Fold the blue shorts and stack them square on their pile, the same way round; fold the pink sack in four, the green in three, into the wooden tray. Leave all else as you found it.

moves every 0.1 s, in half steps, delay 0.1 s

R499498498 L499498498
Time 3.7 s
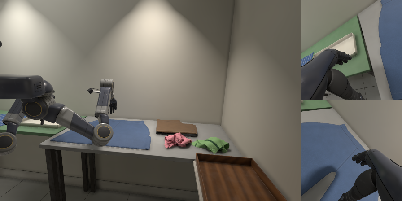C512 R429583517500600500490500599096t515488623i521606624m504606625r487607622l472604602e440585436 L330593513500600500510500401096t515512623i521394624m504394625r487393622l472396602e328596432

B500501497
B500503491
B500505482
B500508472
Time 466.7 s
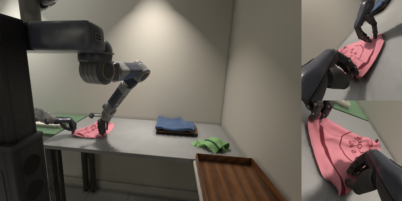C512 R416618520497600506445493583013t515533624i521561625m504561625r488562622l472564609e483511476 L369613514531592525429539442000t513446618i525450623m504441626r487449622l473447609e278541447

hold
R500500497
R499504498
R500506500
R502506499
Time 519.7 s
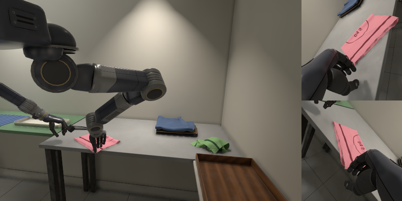C512 R428610452496599513471487595019t515530625i521564625m504564625r487564621l472566609e503520404 L360608486511599509421514440019t515470624i521436625m504436625r487436622l472434609e281510441

B496445572
B496442576
B496441577
B497440577
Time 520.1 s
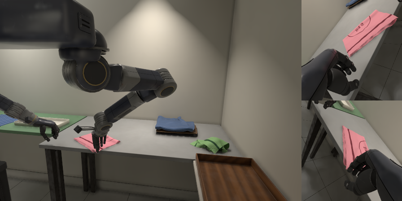C512 R429610452493599512453487587019t515530625i521564625m504564625r487564621l472566609e513520423 L356608472510599511435514426019t515470624i521436625m504436625r487436622l472434609e289510408

B497442576
B496445573
B496449567
B496453560
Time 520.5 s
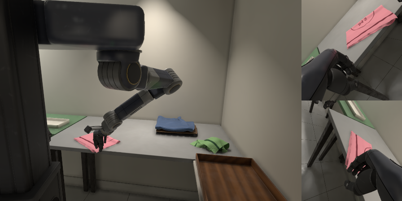C512 R432610453491599510434486574019t515530625i521564625m504564625r487564621l472566609e519520443 L356608456507599513453514413019t515470624i521436625m504436625r487436622l472434609e304510379

B497459553
B497467544
B497475534
B498483523
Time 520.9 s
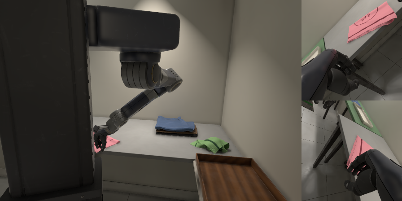C512 R433610454489599508424486563019t515530625i521564625m504564625r487564621l472566609e521520456 L358608445505599513467514407019t515470624i521436625m504436625r487436622l472434609e317510363

B499491511
hold
hold
hold
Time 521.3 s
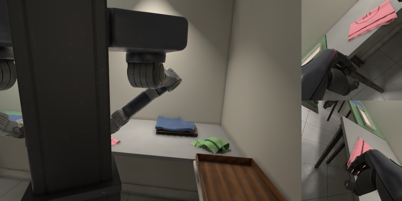C512 R433610454489599508422486561019t515530625i521564625m504564625r487564621l472566609e521520458 L358608443504599514470514406019t515470624i521436625m504436625r487436622l472434609e319510361

hold
hold
hold
R502498499 L502498499
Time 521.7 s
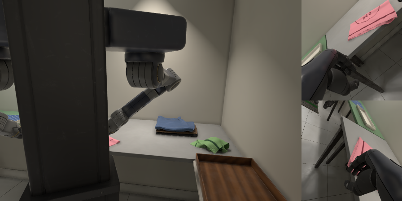C512 R433610454489599508422487561019t515530625i521564625m504564625r487564621l472566609e521520458 L358608443504599514470514406019t515470624i521436625m504436625r487436622l472434609e319510360

Re500498503 Le501498504
Re500500503 Le501498504
Re498500504 L502496499e502498503
R502496499e498500504 Le502496503
